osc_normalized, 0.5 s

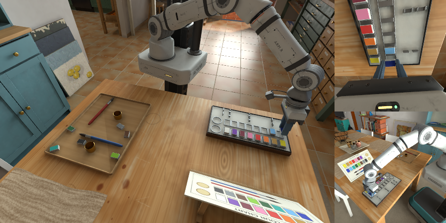R 253 695 58, 5 14 -99, -97 -23 -8, 29. Camera 866 519 574, -62 -36 -70, -52 86 1

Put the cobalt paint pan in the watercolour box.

[0.002, 0.006, -0.062, 0.000, 0.000, 0.000, 0.50]
